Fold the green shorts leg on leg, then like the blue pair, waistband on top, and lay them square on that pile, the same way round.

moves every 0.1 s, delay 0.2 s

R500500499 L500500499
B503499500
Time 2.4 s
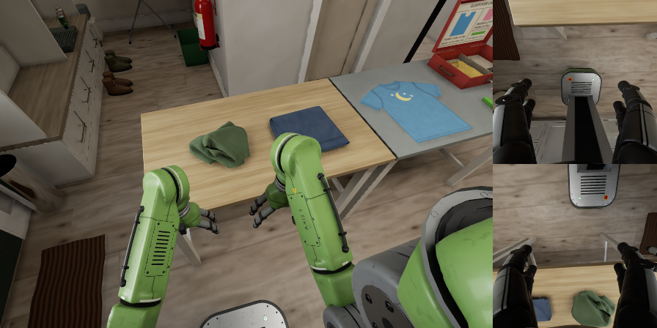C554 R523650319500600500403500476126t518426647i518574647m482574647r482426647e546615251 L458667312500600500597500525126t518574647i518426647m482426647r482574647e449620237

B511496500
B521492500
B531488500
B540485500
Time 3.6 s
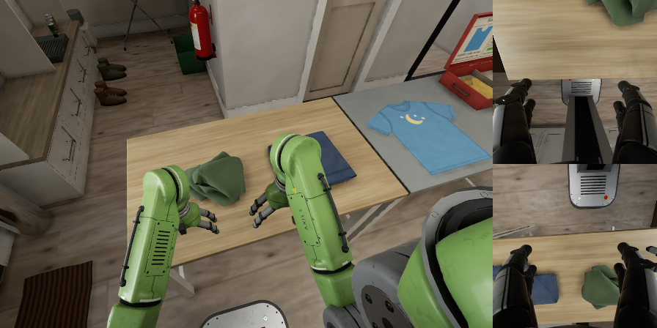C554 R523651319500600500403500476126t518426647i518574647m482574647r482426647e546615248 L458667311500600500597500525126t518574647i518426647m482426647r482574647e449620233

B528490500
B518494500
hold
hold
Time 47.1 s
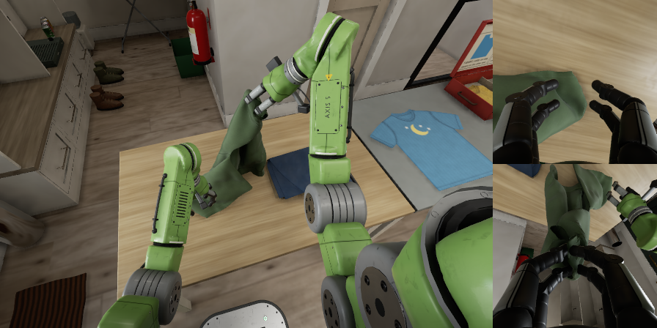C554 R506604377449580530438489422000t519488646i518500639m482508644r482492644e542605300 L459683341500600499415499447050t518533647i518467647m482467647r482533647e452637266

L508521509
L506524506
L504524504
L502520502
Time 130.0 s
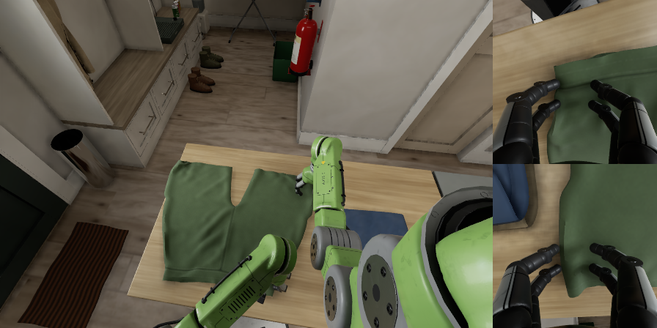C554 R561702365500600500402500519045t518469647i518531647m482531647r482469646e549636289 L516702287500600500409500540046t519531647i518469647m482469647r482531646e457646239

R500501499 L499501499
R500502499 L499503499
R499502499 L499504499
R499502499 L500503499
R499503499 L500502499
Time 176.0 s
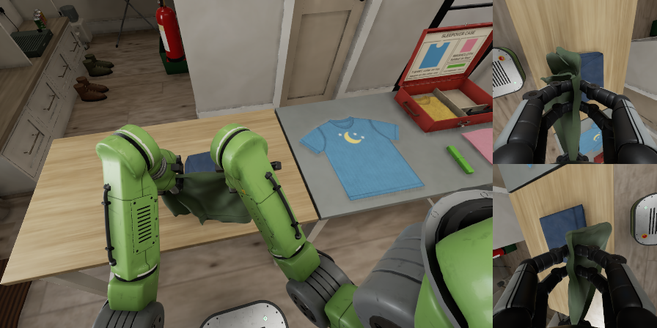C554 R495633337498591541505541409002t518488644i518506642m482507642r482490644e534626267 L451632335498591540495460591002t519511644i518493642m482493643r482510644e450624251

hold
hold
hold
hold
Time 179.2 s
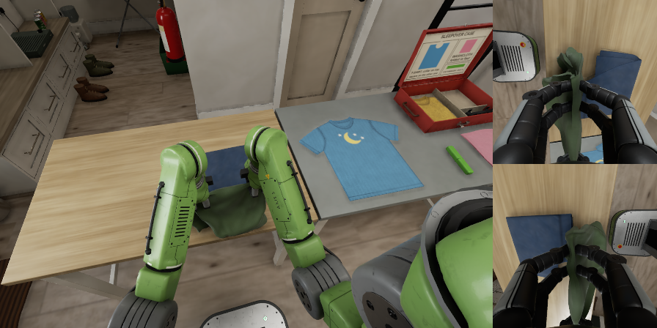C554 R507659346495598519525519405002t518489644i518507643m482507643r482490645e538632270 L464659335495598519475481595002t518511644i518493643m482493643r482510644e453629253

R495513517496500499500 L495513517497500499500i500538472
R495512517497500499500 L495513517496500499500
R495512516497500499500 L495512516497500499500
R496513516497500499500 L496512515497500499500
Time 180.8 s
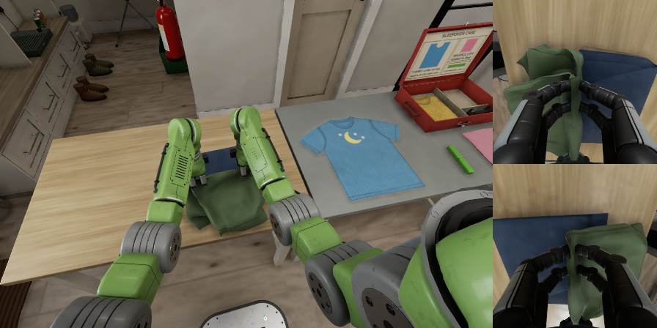C554 R499682375500600500525500403002t518489644i518507643m482507643r482490644e526624302 L456682364500600500474500597002t518510644i518492643m482493643r482509644e452622286

R498503507 L498503507
L499501503
hold
hold
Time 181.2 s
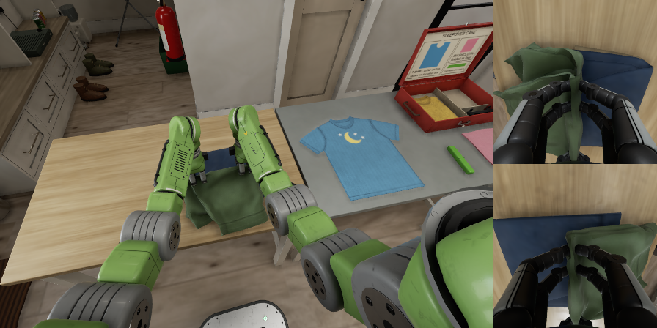C554 R498685380500600500525500403002t518489644i518507643m482507643r482490644e525622306 L455685368500600500474500597002t518510644i518492643m482493643r482509644e452619290

hold
hold
hold
R500499500 L499499499
R500499500 L499499500
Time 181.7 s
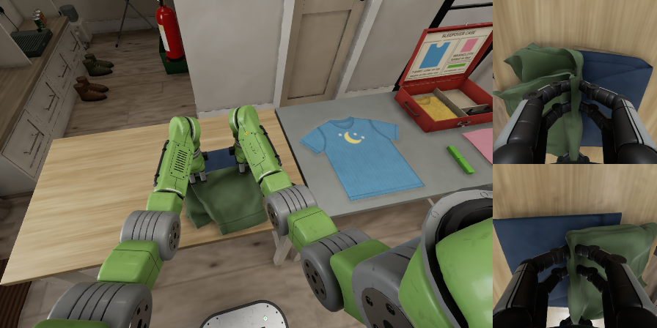C554 R498685380500600501525501403002t518489644i518507643m482507643r482490644e525622307 L455685369500600501474499597002t518510644i518492643m482493643r482509644e452619291

hold
hold
hold
hold
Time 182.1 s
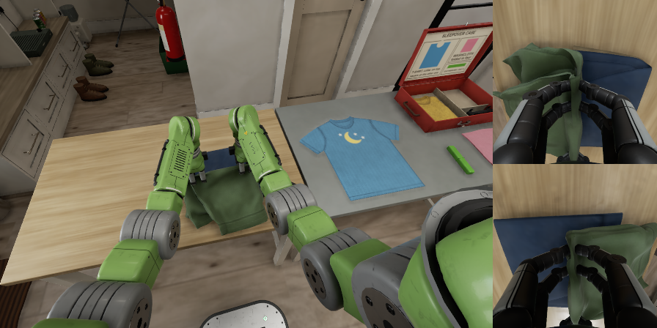C554 R498685380500600501525501403002t518489644i518507643m482507643r482490644e525622307 L455685369500600501474499597002t518510644i518492643m482493643r482509644e452618291

L500499498
R500499498 L500499497 B501500500
R500499497 L500499496 B502500500
R501499496 L501499496 B503500500
R501499495499500500500 L501499495 B504500500
R502499494 L501499494 B505501500
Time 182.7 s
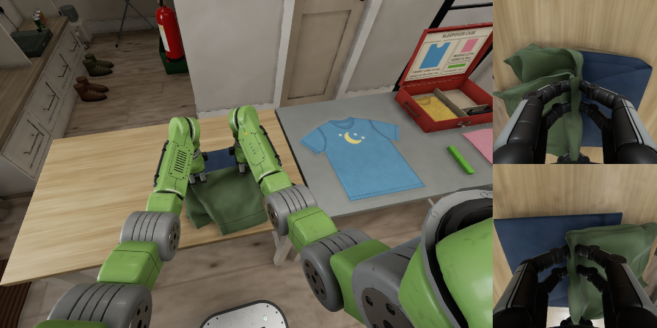C554 R498685380500600501525501403002t518489644i518507643m482507643r482490644e525622307 L455685368500600501474499597002t518510644i518492643m482493643r482509644e452619291

R502499493 L502500493499500500500 B506501500
R502499492 L502499492 B507500500
R502499492 L502499491 B508500500
R503500490 L503499491 B509500500
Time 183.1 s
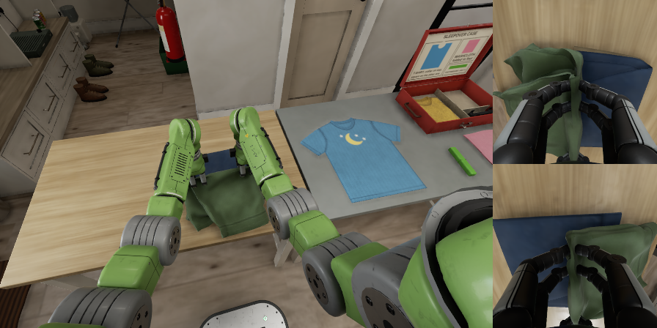C554 R499685378500600500525500403002t518489644i518507643m482507643r482490644e526623305 L456685366500600500474500597002t518510644i518492643m482493643r482509644e452620289

R503499490 L503499490 B509500500
R503499489 L503499489 B510501500
R503499488 L503500487 B511501500
R503499487 L503499487 B512501500
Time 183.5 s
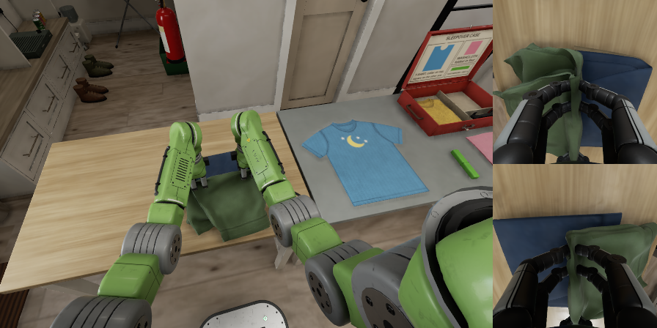C554 R500685374500600500525500403002t518489644i518507643m482507643r482490644e527625301 L457685362500600500474500597002t518510644i518492643m482493643r482509644e452623285

R503500487 L503500487 B513500500
R504500487 L504499487 B513500499
R505500486 L504500486 B514501499
R505499485 L505499485 B515501500
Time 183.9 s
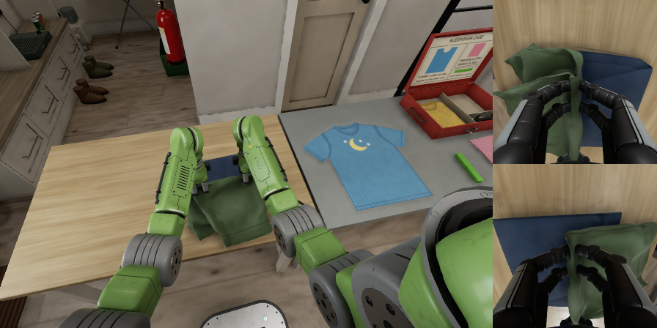C554 R501685369500600500525500403002t518489644i518507643m482507643r482490644e529628296 L458685357500600500474500597002t518510644i518492643m482493643r482509644e453626280

R504499484 L504500484 B515501500
R504499484 L504500484 B515501500
R504499484 L504499483 B516501500
R504499484 L504499483 B516500500
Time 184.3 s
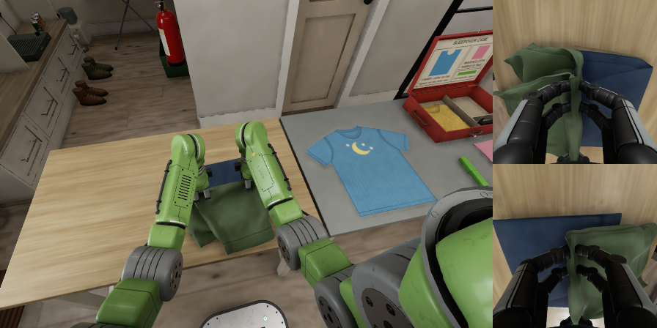C554 R503685363500600500525500403002t518489644i518507643m482507643r482490644e531631290 L460685351500600500474500597002t518510644i518492643m482493643r482509644e453629274

R505500483 L505500484 B516500500
R506500483 L506499484 B517501500
R505500483 L505499483 B517501500
R504499483 L505500482 B517501500
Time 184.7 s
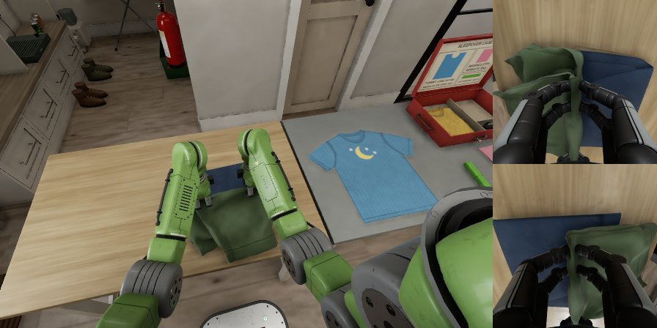C554 R505685356500600500525500403002t518489644i518507643m482507643r482490644e533633284 L462685345500600500474500597002t518510644i518492643m482493643r482509644e453631268

R505499483 L505500482 B517501500
R505499482 L505499483 B518501499
R505500482 L505500483 B518501499
R505500483 L505500483 B517501500
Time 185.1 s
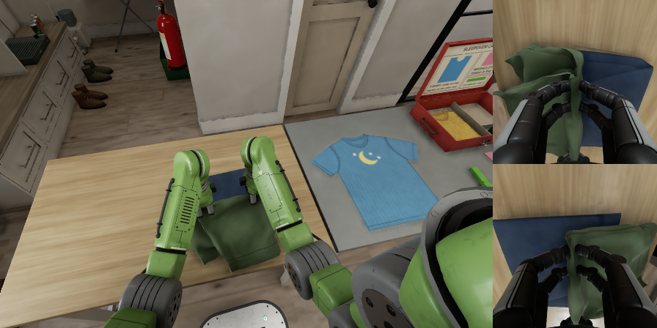C554 R507685349500600500525500403002t518489644i518507643m482507643r482490644e536635278 L465685337500600500474500597002t518510644i518492643m482493643r482509644e454634261

R505500484 L505500483 B516500500
R505499483 L505499483 B516500500
R506499483 L505499483 B517501500
R505500483 L505499484 B517501500
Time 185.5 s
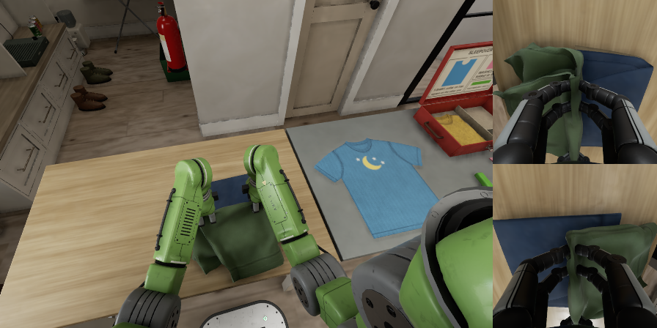C554 R510685342500600500525500403002t518489644i518507643m482507643r482490644e538636271 L467685330500600500474500597002t518510644i518492643m482493643r482509644e454635255

R504500485 L504500484 B516501500
R504500486 L504501485 B515501500
R504499485 L504500485 B515501500
R504499484 L504499485 B514500500
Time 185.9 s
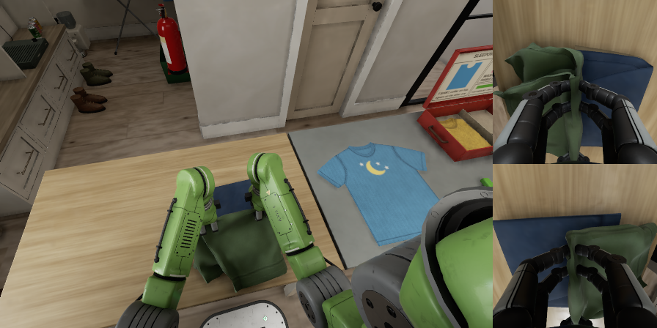C554 R512685335500600500525500403002t518489644i518507643m482507643r482490644e541637265 L469685324500600500474500597002t518510644i518492643m482493643r482509644e453636249

R504500485 L504499486 B513500500
R504500487 L504499487 B513501499
R504499488 L504500487 B512501499
R503499489 L503500488 B511500500
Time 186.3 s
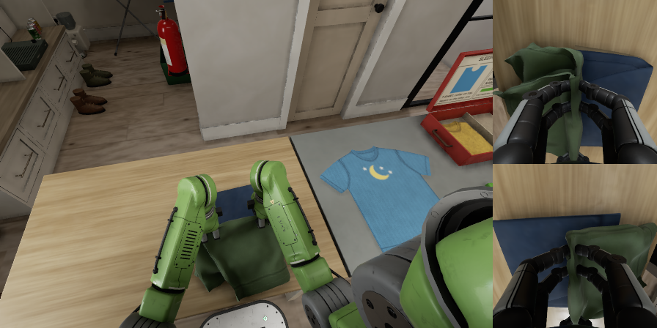C554 R513685329500600500525500403002t518489644i518507643m482507643r482490644e543637259 L470685318500600500474500597002t518510644i518492643m482493643r482509644e452637244

R503500489 L503500489 B511500500
R503500489 L503500489 B510501500
R503500490 L503500491 B509501500
R502499491 L502499491 B508500500
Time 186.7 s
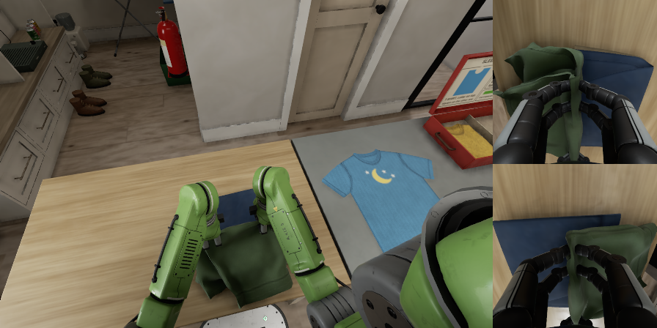C554 R515685325500600500525500403002t518489644i518507643m482507643r482490644e545637255 L472685313500600500474500597002t518510644i518492643m482493643r482509644e452638241

R502499492 L502499492 B508500500
R502500493 L502499493 B507500500
R502500494 L502500494 B506500500
R502499495 L501500495 B504500500
